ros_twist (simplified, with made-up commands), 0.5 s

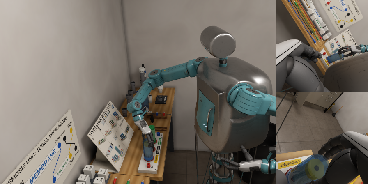R 437 -88 154, 0 0 -100, -31 95 0, 64, tips 15 7 125, 24 87 125, 6 87 126. L 63 202 218, 24 -97 3, -91 -22 34, 96, tips 15 12 123, 21 -106 124, 4 -106 125. Base. Camera 588 1044 1017, -10 -90 -42, -98 15 -9

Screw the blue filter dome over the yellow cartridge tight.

right_twist: {linear: {x: -0.001, y: -0.001, z: -0.008}, angular: {x: 0.01, y: 0.00, z: 1.90}}
right_gripper: {position: 0.064}
right_thumb: {thumb_x: 0.000, thumb_y: 0.000, thumb_z: 0.000}
right_index: {index_x: 0.000, index_y: 0.000, index_z: 0.000}
right_middle: {middle_x: 0.000, middle_y: 0.000, middle_z: 0.000}
left_twist: {linear: {x: 0.000, y: 0.000, z: 0.000}, angular: {x: 0.00, y: 0.00, z: 0.00}}
left_gripper: {position: 0.096}
left_thumb: {thumb_x: 0.000, thumb_y: 0.000, thumb_z: 0.000}
left_index: {index_x: 0.000, index_y: 0.000, index_z: 0.000}
left_middle: {middle_x: 0.000, middle_y: 0.000, middle_z: 0.000}
cmd_vel: {linear: {x: 0.000, y: 0.000}, angular: {z: 0.000}}
